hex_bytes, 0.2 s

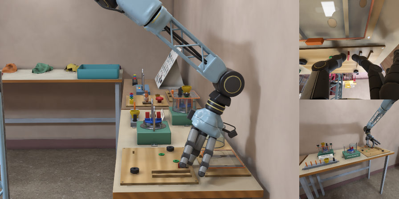R 123 456 1278, -43 90 -4, -3 -5 -100, 15, tips 0 -20 176, 30 124 157, 0 18 178, -30 125 157. Camera 484, 0 20 98, 100 0 0

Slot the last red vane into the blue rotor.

80C7FE81D800800800E65800800800800800800800800800800800800
